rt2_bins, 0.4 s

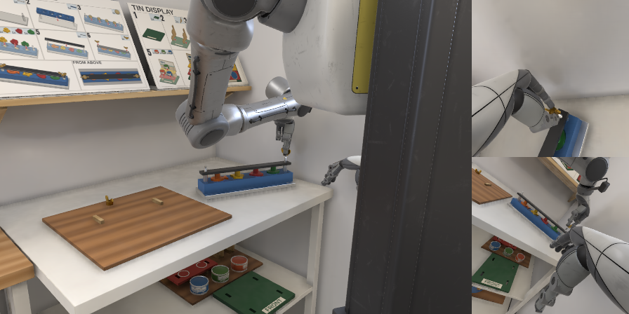R 357 -161 61, 31 12 -94, 88 33 34, 104, tips 9 -10 133, 25 112 135, 7 113 135, -11 113 131. L 643 -112 120, 0 1 -100, -87 49 0, 5, tips 16 -35 134, 17 -64 135, 7 -49 68, -11 -47 60. Base. Camera -485 400 415, 93 -27 -25, -28 -96 2

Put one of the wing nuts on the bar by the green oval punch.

0 128 128 128 128 128 128 0 128 128 128 128 128 128 128 128 128 128 128 128 127 128 123 131 128 128 255 128 128 128 128 128 128 128 128 128 128 128 128 128 128 128
